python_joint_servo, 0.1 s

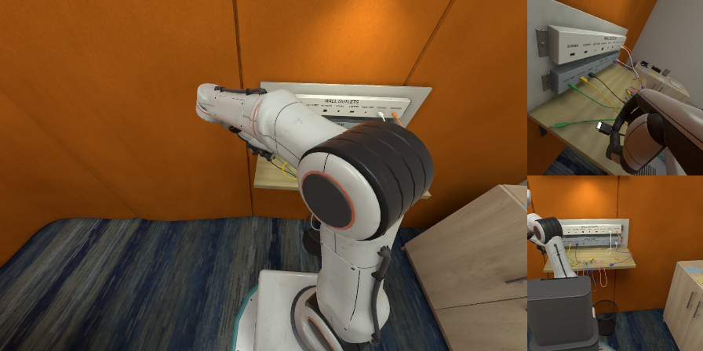R joints -39 12 94 -73 109 98, 548 189 956, 20 -2 -98, 8 -100 3, 0, tips 25 56 154, 27 77 156, 9 64 89, -14 61 80, -31 59 73. Torso joints 353. Base. Camera 20 163 1418, 67 4 -74, 7 -100 0
arm.servo_j([-0.674, 0.213, 1.641, -1.268, 1.906, 1.711])
arm.gripper.move(0.000)
arm.move_thumb(0.025, 0.056, 0.154)
arm.move_index(0.027, 0.077, 0.156)
arm.move_middle(0.009, 0.064, 0.089)
arm.move_ring(-0.014, 0.061, 0.080)
arm.move_little(-0.031, 0.059, 0.073)
torso.move(0.353)
base.move(0.000, 0.000, 0.000)

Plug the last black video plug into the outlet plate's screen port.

arm.servo_j([-0.653, 0.231, 1.574, -1.301, 2.026, 1.690])
arm.move_thumb(0.026, 0.064, 0.150)
arm.move_index(0.028, 0.069, 0.152)
arm.move_ring(-0.014, 0.061, 0.079)
arm.move_little(-0.030, 0.059, 0.073)
